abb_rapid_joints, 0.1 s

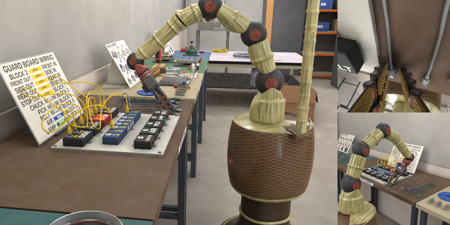R joints 18 22 27 83 12 87 -11, 474 -84 886, -52 39 -76, -29 -92 -28, 24. Torso joints 88. Base. Camera 851 1497 1322, -22 -94 -27, -97 23 1
MoveAbsJ [18.3,21.6,27.0,83.1,12.3,87.2,-11.1], vmax, fine, tool0;
g_MoveTo 24.0;
Set_torso [87.9];
Set_base [0.0,0.0,0.0];

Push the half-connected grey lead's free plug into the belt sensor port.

MoveAbsJ [18.2,21.7,27.1,83.1,12.3,87.0,-11.1], vmax, fine, tool0;
g_MoveTo 0.0;
